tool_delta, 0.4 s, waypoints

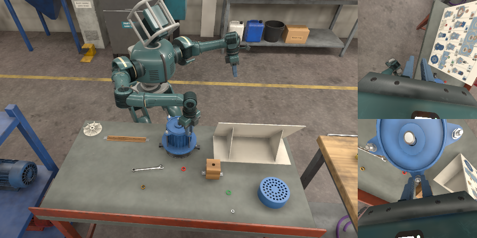R 40 874 812, 0 100 0, 70 0 72, 19. L 314 751 1151, 21 96 -18, -6 -17 -98, 19. Base. Camera 1839, -1 69 72, 100 1 0

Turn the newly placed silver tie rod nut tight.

R500500500500500500497 L500500500 B500500500
